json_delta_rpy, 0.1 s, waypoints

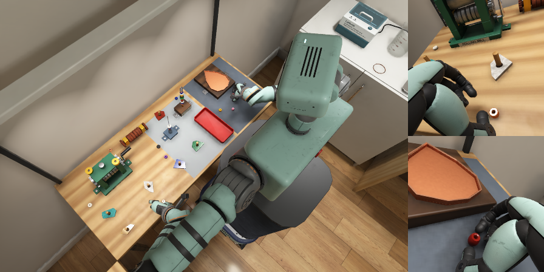R 364 -220 820, 29 23 -93, 62 -78 0, 14, tips 14 21 91, 14 58 92, 5 37 62. L 213 383 855, 21 -30 -93, -81 -58 0, 13, tips 14 -21 90, 14 -57 91, 5 -37 62. Base. Camera -21 432 1970, 26 -31 -91, -71 -70 3

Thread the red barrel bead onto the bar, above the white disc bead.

{"right": {"position": {"x": -0.2, "y": 0.2, "z": 0.3}, "rotation": {"roll": -0.3, "pitch": -0.2, "yaw": 0.2}, "grip": 0.07, "thumb": {"thumb_x": 0.8, "thumb_y": 4.2, "thumb_z": 0.0}, "index": {"index_x": 0.7, "index_y": -8.7, "index_z": 0.0}, "middle": {"middle_x": 0.0, "middle_y": 0.0, "middle_z": -0.5}}, "left": {"position": {"x": 0.5, "y": -0.2, "z": -0.3}, "rotation": {"roll": -0.1, "pitch": -0.1, "yaw": -0.4}, "grip": 0.17, "thumb": {"thumb_x": 0.0, "thumb_y": 0.1, "thumb_z": 0.0}, "index": {"index_x": -0.1, "index_y": -0.1, "index_z": 0.0}, "middle": {"middle_x": 0.0, "middle_y": 0.0, "middle_z": 0.1}}, "base": {"forward": 0.9, "left": 0.0, "turn_left": 0.0}}
